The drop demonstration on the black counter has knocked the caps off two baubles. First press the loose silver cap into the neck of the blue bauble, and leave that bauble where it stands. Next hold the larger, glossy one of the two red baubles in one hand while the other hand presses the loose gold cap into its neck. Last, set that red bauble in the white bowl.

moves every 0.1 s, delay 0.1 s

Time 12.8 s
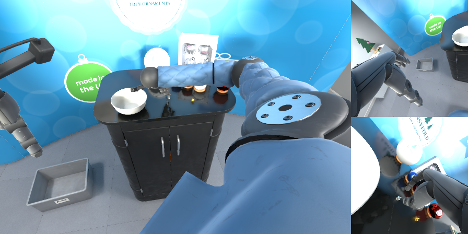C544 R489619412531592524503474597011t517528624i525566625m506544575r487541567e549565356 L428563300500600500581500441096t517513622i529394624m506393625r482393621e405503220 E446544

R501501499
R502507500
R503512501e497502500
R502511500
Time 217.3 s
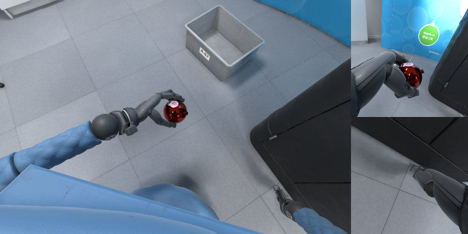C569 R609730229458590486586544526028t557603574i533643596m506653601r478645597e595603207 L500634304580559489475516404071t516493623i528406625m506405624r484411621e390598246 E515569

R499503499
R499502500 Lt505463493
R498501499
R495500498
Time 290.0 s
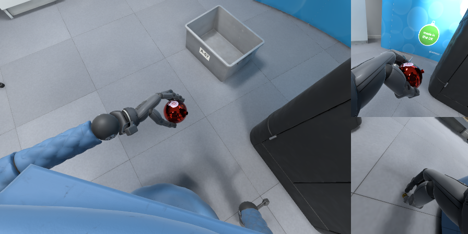C569 R583737210506598519530517406000t517534624i524557625m506544575r487540567e558613207 L500634305580559489475516404071t517493623i528407625m506405625r484411621e391599247 E515569

Rt500505500i500494500 Li498525499m499513499
Rt500504500 Li498525499m499513499
Rt500505500 Li498525499m499513499
Rt500502499i499496499 Li498525499m499513499
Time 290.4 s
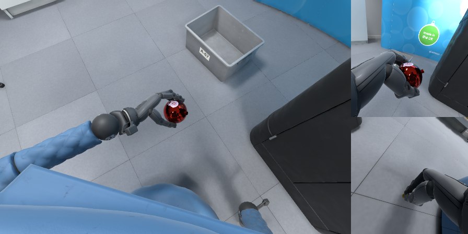C569 R583737210505598520531517406000t517538624i524551625m506544575r487540567e558613207 L500634305580559489475516404071t517493623i528407625m506405625r484411621e391599247 E515569

R500499500t501507498i499494498m500500498r500500498 Li498525499m499513499
Rt502510496i499490496m500500497r500500497 Li498525499m499513499
Rt502511496i499489496m500500497 Li498525499m499513499
R500499500t503512496i499489495m500500497r500500497 Li498525499m499513499
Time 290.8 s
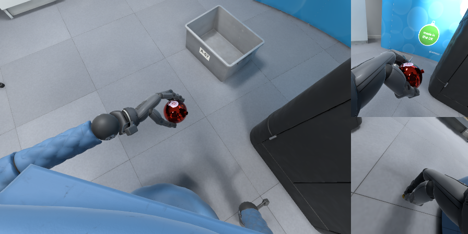C569 R583737210506598520531517406000t516540623i524550625m506544573r487540565e558613208 L500634305580559489475516404071t517493623i528407625m506405624r484411621e391599247 E515569

Rm500500497r500500497 Li498525499m499513499
Rt504510497m500500497r500500497 Li499525499m499513499
Ri499490496m500500497r500500497 Li499525499m499513499
Li499525499m499513499
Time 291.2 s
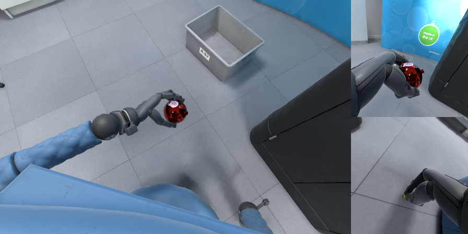C569 R583737210506598520531517406000t515540623i524549624m506544569r487540561e559613208 L500634305580559489475516404071t517493623i528407625m506405624r484411621e391599247 E515569

Rm500500497r500500497 Li499525499m499513499
R500499500 Li499525499m499513499
Rt505510497m500500497r500501498 Li499525499m499513499
Li499525499m499513499
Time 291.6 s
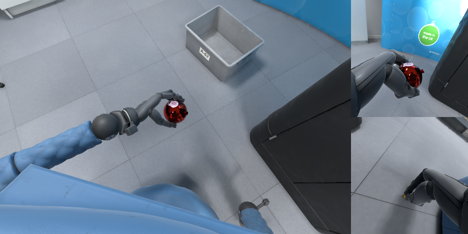C569 R583737210506598520531517406000t515540623i524549625m506544566r487540558e559613208 L500634305580559489475516404071t517493623i528407625m506405624r484411621e391599247 E515569

Li499525499m499513499
R500498500m500501499r500501499 Li499525499m499513499
R500496500 Li499525499m499513499
R499496500 Li499525499m499513499
R500496500 Li499525499m499513499
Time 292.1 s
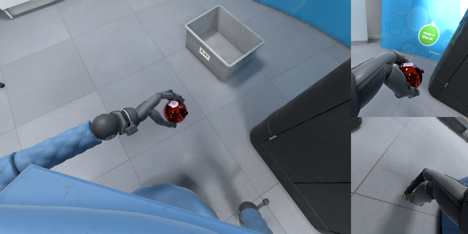C569 R583737210505598519531517406000t515541623i524549624m506545564r487542557e558613207 L500634305580559489475516404071t517493623i528407625m506405624r484411621e391599247 E515569

R500496501t502503499i500495498m500500501 Li499525499m499513499
Rt502499501i500502501m500499503r500500503 Li499525499m499513499
Rm500499506r500499505 Li499525499m499513499
R500498500m500499506r500499506 Li499525499m499513499
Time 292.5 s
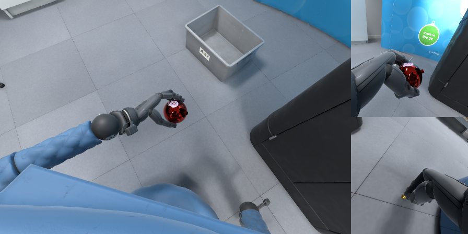C569 R583735210505598520531517406000t514543622i523546624m506545565r487542557e556613204 L500634305580559489475516404071t517493623i528407625m506405624r484411621e391599247 E515569

Rt503500500i500501500m500500505r500499505 Li499525500m499513500
Rt504500500m500500504 Li499525500m499513500
Ri500502501r500499502 Li499525499m499513499
Rt504501500i500502500m500500502r500500502 Li498526499m499514499
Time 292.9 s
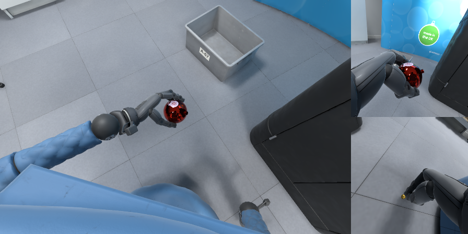C569 R583735210505598519531517406000t513542623i523547624m506544572r487541564e556613203 L500634305580559489475516404071t517493623i528407625m506405625r484411621e391599247 E515569

Rt504502500i500501500r500500501 Li498526499m499514499
Rt504500501i500502501 Li499526499m499513499
Rt503499500i500503501 Li499526499m499513499
Rt503499500i500504501m500500501r500500501 Li499526499m499513499
Li499526499m499513499
Rt503500500 Li499526499m499513499
Ri500503501 Li499526499m499513499
Rm500500499r500500499 Li499526499m499513499
Rt502500500 Li499525499m499513499
Li499525499m499513499
